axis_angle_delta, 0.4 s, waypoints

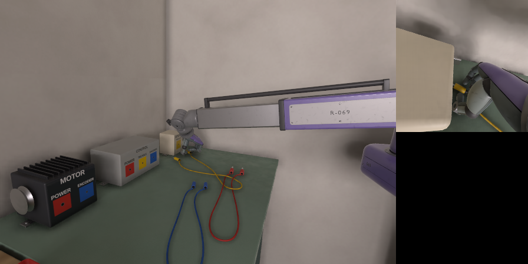R 735 -397 -2, 21 -15 -97, -60 -80 0, 9, tips 17 28 104, 17 68 105, 6 36 87, -8 31 78, -18 32 70. Base. Camera 541 627 348, 14 -96 -22, -99 -16 3

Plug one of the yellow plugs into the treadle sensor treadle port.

position: 0.0 0.0 -0.2; gripper: 0.4; thumb: 0.0 0.4 0.0; index: 0.0 -0.4 0.0; middle: 0.0 0.0 0.0; ring: 0.0 0.0 -0.1; little: 0.0 0.0 0.0
